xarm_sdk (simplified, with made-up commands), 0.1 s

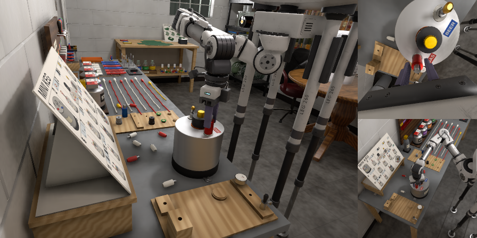R 616 89 206, 0 1 -100, -91 -41 0, 36. Base. Camera 1103 533 518, -57 -70 -43, -80 60 7
arm.set_servo_cartesian([616.1, 89.1, 206.2, -179.8, 0.5, -66.0])
arm.set_gripper_position(276)
base.move(0.0, 0.0, 0.0)

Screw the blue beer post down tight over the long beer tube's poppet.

arm.set_servo_cartesian([616.0, 89.1, 214.2, -179.7, 0.5, -66.0])
base.move(-0.2, -0.1, 0.0)
